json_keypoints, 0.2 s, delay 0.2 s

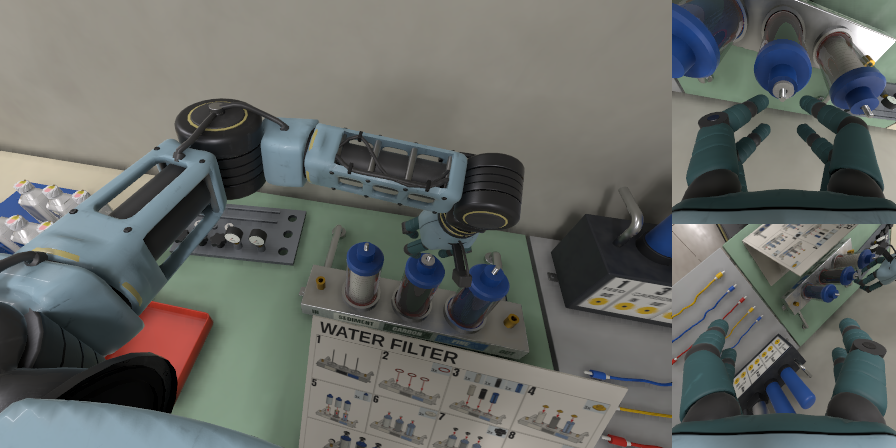R 375 -436 1254, 12 47 -88, 34 81 48, 112, tips 19 -66 131, 19 66 131, -19 66 131, -19 -66 131. L 495 20 1059, 33 17 -93, -46 89 0, 31, tips 18 24 131, 19 -24 131, -19 -24 131, -19 23 131. Base. Head 25 50. Camera 124 30 1507, 58 27 -76, 42 -91 0
{"right": {"points": [360.6, -492.3, 1359.0, 352.4, -489.6, 1222.4, 397.4, -383.0, 1285.3], "thumb": [18.6, -65.9, 131.1], "index": [18.6, 65.7, 131.2], "middle": [-18.6, 65.7, 131.2], "ring": [-18.6, -65.8, 131.2]}, "left": {"points": [455.1, -0.8, 1170.1, 483.1, 42.6, 1058.8, 506.6, -3.0, 1058.8], "thumb": [18.2, 23.8, 130.9], "index": [18.6, -23.7, 131.4], "middle": [-18.6, -23.7, 131.1], "ring": [-18.6, 23.4, 130.9]}, "base": [0.0, 0.0, 0.000], "head": [0.435, 0.869]}

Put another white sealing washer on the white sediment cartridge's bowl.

{"right": {"points": [360.4, -492.3, 1359.2, 352.3, -489.7, 1222.5, 397.2, -383.0, 1285.3], "thumb": [18.6, -65.8, 131.2], "ring": [-18.6, -65.7, 131.2]}, "left": {"points": [455.4, 63.2, 1207.0, 482.7, 107.4, 1095.7, 507.3, 60.6, 1095.7], "thumb": [18.2, 24.9, 130.9], "index": [18.6, -24.4, 131.3], "middle": [-18.6, -25.0, 131.1], "ring": [-18.6, 23.8, 130.9]}, "base": [0.0, 0.1, 0.000], "head": [0.432, 0.870]}
